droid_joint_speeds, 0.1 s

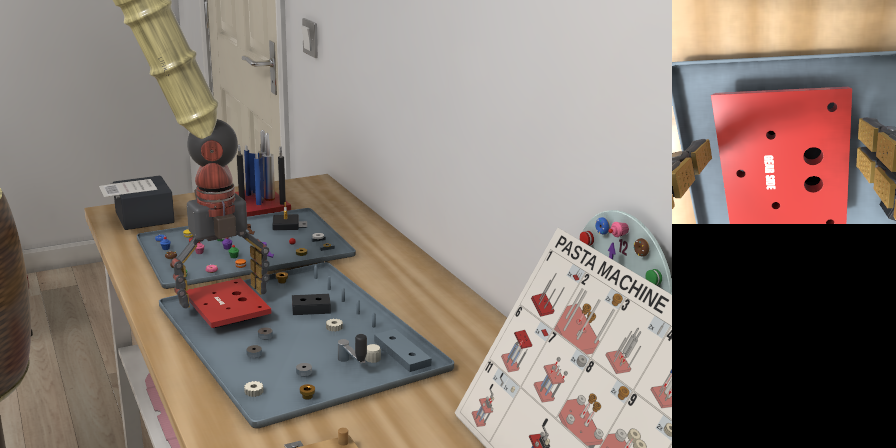R joints 30 23 44 91 0 22 68, 469 -255 29, 0 0 -100, 99 -14 0, 123. Torso joints 311. Base. Camera -209 -1566 745, 54 76 -37, 81 -58 -1

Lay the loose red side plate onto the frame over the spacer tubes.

[0.00, 0.00, 0.00, 0.00, 0.00, 0.00, 0.00, 0.24, 0.000, 0.000, 0.000, 0.00]
